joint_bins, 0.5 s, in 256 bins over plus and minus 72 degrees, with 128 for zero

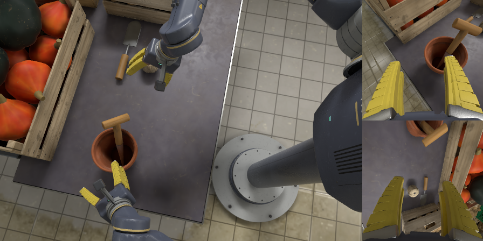R joints 92 54 -102 127 -147 86 -23, 562 -256 1007, 45 3 -89, 87 -24 43, 85. L joints 38 20 -35 95 -155 77 -32, 708 51 923, 51 -57 -64, -75 -66 -1, 95. Camera 464 106 1808, -1 -26 -97, -100 2 0

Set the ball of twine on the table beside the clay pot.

107 154 140 125 140 90 143 217 122 135 131 144 115 134 144 242
